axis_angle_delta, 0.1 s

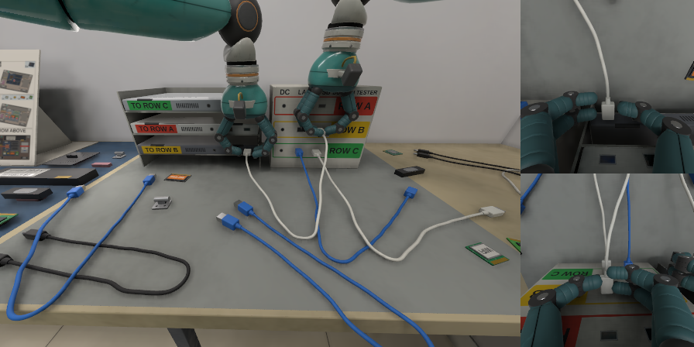R 560 -129 92, 7 3 -100, -4 100 3, 8, tips 0 -15 130, 12 8 130, -12 13 131. L 562 30 44, 7 -2 -100, 7 100 -1, 25, tips 0 21 130, 12 -20 131, -12 -21 131. Base. Head 0 29. Camera 193 0 197, 88 0 -48, 0 -100 0

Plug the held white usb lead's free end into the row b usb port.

right position: 0.9 0.0 0.1; rotation: 0.22 -0.89 -0.39 0.3; gripper: 0.0; thumb: 0.0 2.0 -1.4; index: 0.0 -1.5 -1.0; middle: 0.0 -1.9 -1.1
left position: 0.1 0.0 -0.1; rotation: -0.05 1.00 0.01 0.1; gripper: 2.5; thumb: 0.0 0.1 0.0; index: 0.0 0.0 0.0; middle: 0.0 0.0 0.1
base: 0.0 0.0 0.0
head: -0.2 0.0
